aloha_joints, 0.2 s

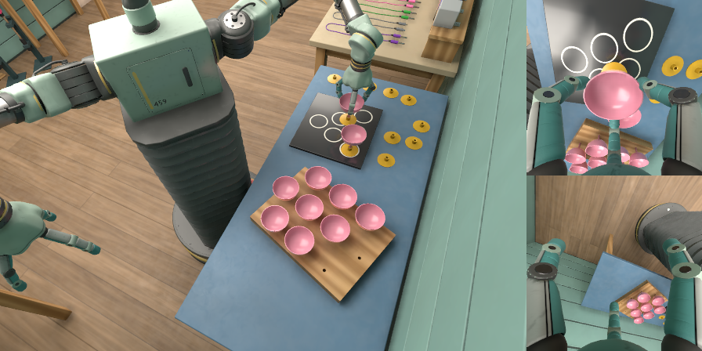R joints 122 58 -102 105 -114 125 59, 437 -329 386, 0 0 -100, -57 82 0, 142, tips 0 -82 147, 71 41 147, -71 41 147. L joints 73 117 -93 122 -118 84 64, 173 560 159, 0 0 -100, 14 99 0, 75, tips 0 44 146, 40 -23 146, -40 -23 146. Torso joints 388. Base. Camera 808 15 952, -52 15 -84, 39 92 -8
[1.279, 2.036, -1.628, 2.137, -2.060, 1.462, 1.117, 0.53, 0.000, 0.044, 0.146, 0.040, -0.023, 0.146, -0.040, -0.023, 0.146, 2.128, 1.009, -1.779, 1.833, -1.983, 2.180, 1.022, 1.00, 0.000, -0.082, 0.147, 0.071, 0.041, 0.147, -0.071, 0.041, 0.147, 0.388, 0.000, 0.000, 0.000]

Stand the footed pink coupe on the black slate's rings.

[1.282, 2.014, -1.655, 2.298, -2.133, 1.462, 1.308, 0.42, 0.000, 0.031, 0.144, 0.022, -0.014, 0.142, -0.022, -0.013, 0.143, 2.126, 1.009, -1.778, 1.834, -1.984, 2.177, 1.024, 1.00, 0.000, -0.082, 0.147, 0.071, 0.041, 0.147, -0.071, 0.041, 0.147, 0.388, 0.000, 0.000, 0.000]
